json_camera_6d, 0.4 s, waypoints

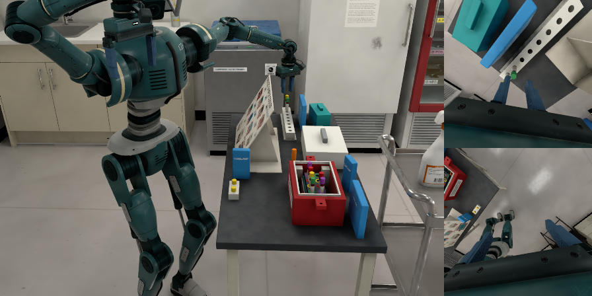R -215 -197 1064, 2 89 46, -62 37 -69, 110. L 311 -278 2092, 2 89 46, -90 22 -39, 32. Base. Camera 880, -2 -89 -46
{"right": {"position": [-0.215, -0.197, 1.064], "rotation": [0.782, 0.271, -0.561, -0.623, 0.373, -0.688], "gripper": 0.110}, "left": {"position": [0.311, -0.278, 2.092], "rotation": [0.443, 0.405, -0.800, -0.896, 0.219, -0.386], "gripper": 0.032}, "base": [0.000, 0.000, 0.000]}

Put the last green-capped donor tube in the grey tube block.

{"right": {"position": [-0.215, -0.197, 1.064], "rotation": [0.782, 0.271, -0.561, -0.622, 0.372, -0.689], "gripper": 0.110}, "left": {"position": [0.317, -0.241, 2.124], "rotation": [0.442, 0.405, -0.800, -0.897, 0.224, -0.382], "gripper": 0.032}, "base": [0.000, 0.000, 0.000]}
